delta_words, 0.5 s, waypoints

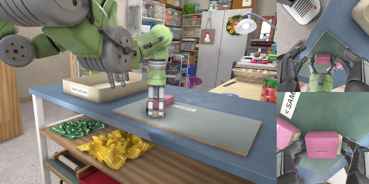R 70 244 710, 1 100 5, -6 5 -100, 100, tips 18 -58 147, 18 58 146, -18 58 146, -18 -58 147. L -64 147 716, 21 98 -2, 7 1 100, 90, tips 19 53 147, 18 -53 146, -18 -53 147, -18 53 147. Base. Camera 1117, 1 25 97, 100 -2 0

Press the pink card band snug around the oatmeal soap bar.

R right 1 up 9 near 3 tipaway 4 close 1t500500499i500500500m500500500r500500500 L right 0 tipaway 0 close 1t500500500i500499500m500499499r500500500 B500500500
